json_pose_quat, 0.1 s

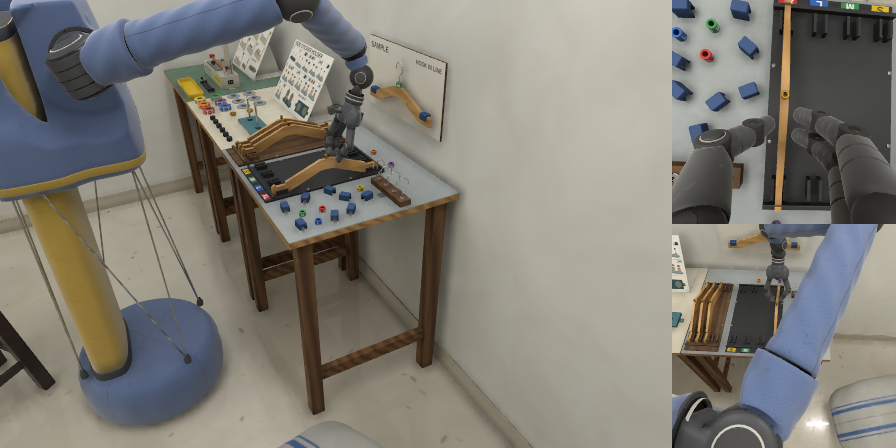R 764 -218 922, -36 1 -93, -3 100 2, 22, tips 0 -23 177, 15 22 178, -15 22 178. Base. Camera 152 -1672 1651, 32 78 -54, 91 -40 -4
{"arm": {"position": [0.764, -0.218, 0.922], "rotation": [0.183, 0.015, -0.983, -0.008], "gripper": 0.022, "thumb": [0.000, -0.023, 0.177], "index": [0.015, 0.022, 0.178], "middle": [-0.015, 0.022, 0.178]}, "base": [0.000, 0.000, 0.000]}

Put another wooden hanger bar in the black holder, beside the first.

{"arm": {"position": [0.763, -0.197, 0.949], "gripper": 0.023}}
